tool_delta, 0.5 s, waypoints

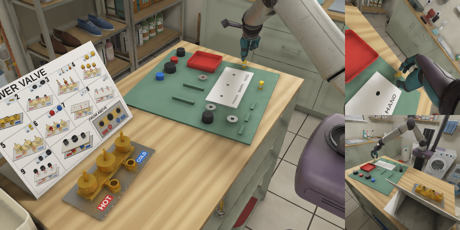R 306 640 1164, 0 100 -1, 28 1 96, 28, tips 15 25 124, 23 69 125, 6 69 125, -10 40 66, -22 39 59. Base. Camera 1577, 0 64 77, 100 0 0

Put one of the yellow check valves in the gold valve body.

R492520507499500500499t500500500i500500500m500500500r500500500l500500501 B500500500
